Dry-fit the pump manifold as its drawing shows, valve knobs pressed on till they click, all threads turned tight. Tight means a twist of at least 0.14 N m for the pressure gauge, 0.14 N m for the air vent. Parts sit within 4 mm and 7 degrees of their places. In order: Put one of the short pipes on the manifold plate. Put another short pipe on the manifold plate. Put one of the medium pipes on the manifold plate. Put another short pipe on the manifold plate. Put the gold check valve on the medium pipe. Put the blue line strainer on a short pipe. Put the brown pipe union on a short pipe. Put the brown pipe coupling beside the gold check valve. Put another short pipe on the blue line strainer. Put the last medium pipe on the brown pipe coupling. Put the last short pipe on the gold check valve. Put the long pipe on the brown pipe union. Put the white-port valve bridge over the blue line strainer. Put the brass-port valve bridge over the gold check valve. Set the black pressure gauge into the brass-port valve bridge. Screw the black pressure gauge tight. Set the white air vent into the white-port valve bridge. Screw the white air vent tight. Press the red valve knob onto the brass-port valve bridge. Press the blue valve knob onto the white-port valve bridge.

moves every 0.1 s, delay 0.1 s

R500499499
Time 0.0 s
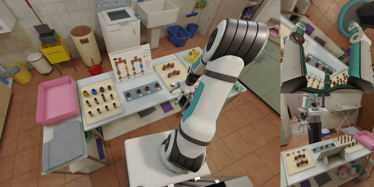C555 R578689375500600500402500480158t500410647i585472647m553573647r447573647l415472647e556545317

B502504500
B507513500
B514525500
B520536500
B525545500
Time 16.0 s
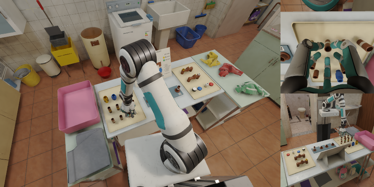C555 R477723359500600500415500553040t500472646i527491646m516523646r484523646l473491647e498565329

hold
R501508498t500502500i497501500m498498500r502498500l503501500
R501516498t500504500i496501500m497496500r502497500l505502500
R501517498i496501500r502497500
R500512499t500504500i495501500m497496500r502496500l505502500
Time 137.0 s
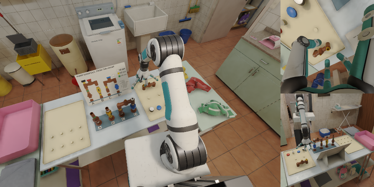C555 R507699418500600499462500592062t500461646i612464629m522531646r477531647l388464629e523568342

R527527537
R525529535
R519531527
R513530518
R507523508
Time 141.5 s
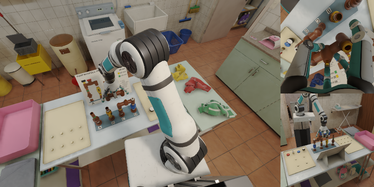C555 R451679372500600501463499593034t500475646i589471645m514520646r486520646l411471645e502550314

R462483463
R463485464
R467493467
R472501472
R480509480
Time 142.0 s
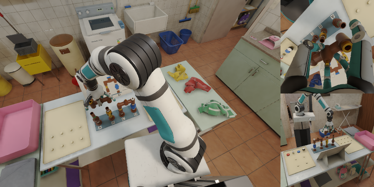C555 R429673352500600501463499593034t500475646i589471645m514520646r486520646l411471645e495548304

R488514487
R495513493
R499509497
R501504499
hold
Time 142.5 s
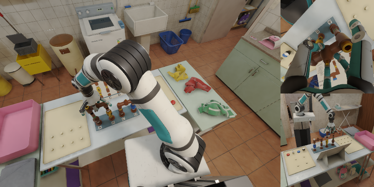C555 R426680349500600500462500593034t500475646i589471645m514520646r486520646l411471645e491551304

hold
hold
hold
hold
R502498499
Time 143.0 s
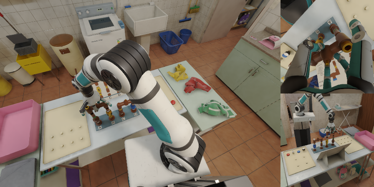C555 R426680349500600500462500593034t500475646i589471645m514520646r486520646l411471645e490551304

hold
hold
R502508500
R503517500
R503518500501500500500
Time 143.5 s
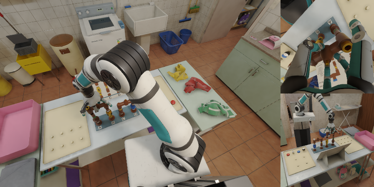C555 R426683349500600500462500593034t500475646i589471645m514520646r486520646l411471645e490552305

R502512499
R501510498
R501509499
R501508500
R502507500
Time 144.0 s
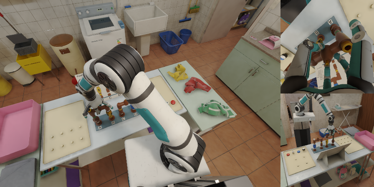C555 R426690349500600501462499593034t500475646i589471645m514520646r486520646l411471645e487556307

R502504499
Rr513486490
hold
hold
Rt500514493m491490494r510489493
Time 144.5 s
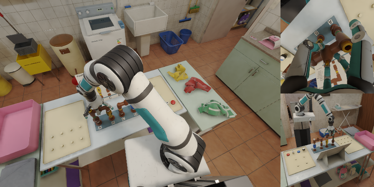C555 R426691349500600501462499593034t500475646i589471645m514520646r486520646l411471645e486557307

R501499499t500505498m497496498r503496498
R501498499t500499500m500501500r499500500
hold
R502497499m500501500r500501500
R502495499t500500499r500501500
